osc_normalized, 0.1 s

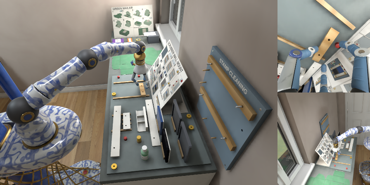R 574 374 72, 1 -8 -100, 100 4 1, 73, tips 0 -25 147, 47 27 147, -47 27 147. Base. Camera 514 -517 801, 3 74 -67, 100 -8 -4

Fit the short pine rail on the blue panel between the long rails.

[0.002, -0.008, -0.053, 0.000, 0.000, 0.000, -0.02, 0.000, 0.000, 0.000, 0.000, 0.000, 0.000, 0.000, 0.000, 0.000, 0.000, 0.000, 0.000]
